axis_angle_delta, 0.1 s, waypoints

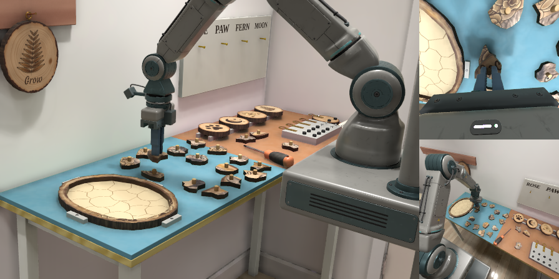R 578 122 858, -1 1 -100, 24 -97 -1, 9. Base. Camera -277 1208 1331, 51 -80 -30, -83 -55 6

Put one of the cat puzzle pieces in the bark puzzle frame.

position: 0.9 2.4 0.0; rotation: 0.00 -0.02 -1.00 6.3; gripper: 0.0
base: 0.0 0.0 0.0
